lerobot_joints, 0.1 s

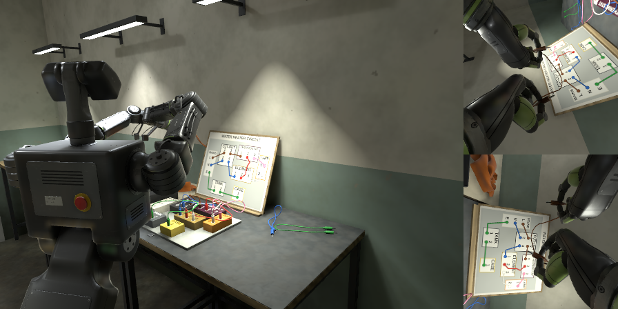R joints 120 0 -117 68 62 -83 38, 644 -72 342, 26 -75 -61, 96 25 10, 1, tips 17 35 106, 19 55 109, 7 45 63, -10 43 56, -22 41 51. L joints 93 14 -66 37 123 -52 -120, 744 31 373, 83 -35 -44, 34 93 -11, 0, tips 17 -35 106, 19 -56 108, 7 -45 63, -10 -43 56, -22 -42 51. Torso joints 397. Base. Camera -681 -570 564, 95 22 -21, 22 -97 -4
{"right_j1.pos": 119.6, "right_j2.pos": -0.5, "right_j3.pos": -116.6, "right_j4.pos": 67.7, "right_j5.pos": 62.4, "right_j6.pos": -83.2, "right_j7.pos": 38.2, "right_grip.pos": 1, "right_thumb_x.pos": 17.4, "right_thumb_y.pos": 34.6, "right_thumb_z.pos": 106.3, "right_index_x.pos": 18.6, "right_index_y.pos": 55.2, "right_index_z.pos": 108.9, "right_middle_x.pos": 6.6, "right_middle_y.pos": 45.2, "right_middle_z.pos": 62.7, "right_ring_x.pos": -10.0, "right_ring_y.pos": 42.7, "right_ring_z.pos": 56.0, "right_little_x.pos": -21.9, "right_little_y.pos": 41.4, "right_little_z.pos": 50.9, "left_j1.pos": 93.2, "left_j2.pos": 14.0, "left_j3.pos": -65.6, "left_j4.pos": 37.3, "left_j5.pos": 123.1, "left_j6.pos": -52.2, "left_j7.pos": -119.9, "left_grip.pos": 0, "left_thumb_x.pos": 17.5, "left_thumb_y.pos": -35.0, "left_thumb_z.pos": 105.5, "left_index_x.pos": 18.6, "left_index_y.pos": -55.9, "left_index_z.pos": 107.6, "left_middle_x.pos": 6.6, "left_middle_y.pos": -44.7, "left_middle_z.pos": 63.1, "left_ring_x.pos": -10.1, "left_ring_y.pos": -43.0, "left_ring_z.pos": 56.1, "left_little_x.pos": -21.9, "left_little_y.pos": -41.9, "left_little_z.pos": 50.8, "t1.pos": 397.3, "forward.pos": 0.0, "left.pos": 0.0, "turn_left.pos": 0.0}

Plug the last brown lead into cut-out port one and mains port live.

{"right_j1.pos": 117.7, "right_j2.pos": -0.3, "right_j3.pos": -117.3, "right_j4.pos": 69.6, "right_j5.pos": 60.7, "right_j6.pos": -83.4, "right_j7.pos": 41.0, "right_grip.pos": 0, "right_thumb_x.pos": 17.7, "right_thumb_y.pos": 44.6, "right_thumb_z.pos": 100.4, "right_index_x.pos": 20.7, "right_index_y.pos": 45.4, "right_index_z.pos": 103.3, "right_middle_x.pos": 6.6, "right_middle_y.pos": 45.0, "right_middle_z.pos": 63.4, "right_ring_x.pos": -10.5, "right_ring_y.pos": 42.2, "right_ring_z.pos": 56.5, "right_little_x.pos": -21.5, "right_little_y.pos": 41.4, "right_little_z.pos": 50.8, "left_j1.pos": 90.6, "left_j2.pos": 15.7, "left_j3.pos": -65.3, "left_j4.pos": 41.2, "left_j5.pos": 122.3, "left_j6.pos": -50.2, "left_j7.pos": -119.6, "left_grip.pos": 0, "left_thumb_x.pos": 18.5, "left_thumb_y.pos": -43.9, "left_thumb_z.pos": 101.6, "left_index_x.pos": 19.9, "left_index_y.pos": -47.1, "left_index_z.pos": 102.6, "left_middle_x.pos": 6.6, "left_middle_y.pos": -44.7, "left_middle_z.pos": 63.1, "left_ring_x.pos": -10.6, "left_ring_y.pos": -42.6, "left_ring_z.pos": 55.6, "left_little_x.pos": -21.6, "left_little_y.pos": -41.9, "left_little_z.pos": 50.8, "t1.pos": 397.3, "forward.pos": 0.0, "left.pos": 0.1, "turn_left.pos": 0.0}
